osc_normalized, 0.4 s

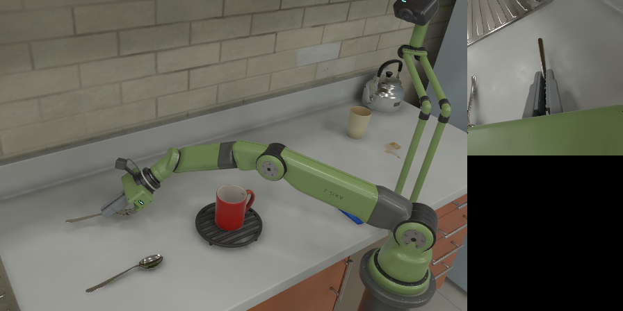R 731 -46 38, 70 41 -59, 50 -86 0, 6. Camera 299 806 846, 11 -83 -55, -98 -18 8

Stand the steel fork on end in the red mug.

[-0.462, -0.267, 0.058, -0.001, 0.004, 0.418, 0.99]
